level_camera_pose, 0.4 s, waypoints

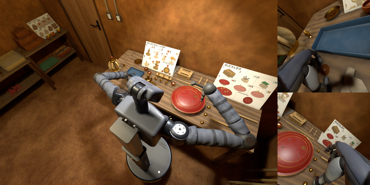R 386 853 564, 0 100 0, 61 1 79, 61, tips 15 -5 124, 15 98 126, 6 44 75, -10 40 66, -21 39 59. L -266 1166 1067, 0 100 1, 19 0 -98, 29, tips 16 -16 107, 16 -77 108, 6 -43 74, -10 -40 66, -22 -39 60. Base. Camera 1165, -10 80 59, 99 12 0
R596713391500600500561501579061t500500500i500500500m500500500r500500500l500500500 L433791517500600501519500402029t500500500i500500500m500500500r500500500l500500500 B500500500

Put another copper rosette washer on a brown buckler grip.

R597713391500600500561501579061r500500501l501500499 L434793517500600501519501402029t499500500m500500499r500500499
